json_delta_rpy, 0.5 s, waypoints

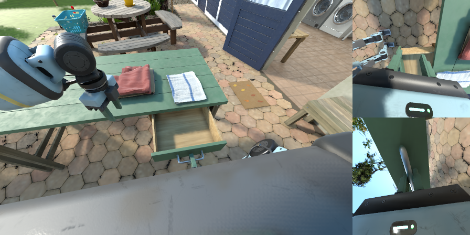R 336 -123 715, 98 1 -18, -18 0 -98, 12. L 470 164 995, -1 0 -100, 95 -30 -1, 47. Base. Head -10 55. Camera 169 -13 1338, 56 -10 -82, -17 -98 0

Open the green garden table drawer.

{"right": {"position": {"x": -21.2, "y": 0.3, "z": 2.1}, "rotation": {"roll": 0.0, "pitch": 0.5, "yaw": 0.5}, "grip": 0.00}, "left": {"position": {"x": -1.4, "y": 0.3, "z": 1.2}, "rotation": {"roll": 0.0, "pitch": 0.0, "yaw": -0.2}}, "head": {"pan": 0.1, "tilt": 0.0}}
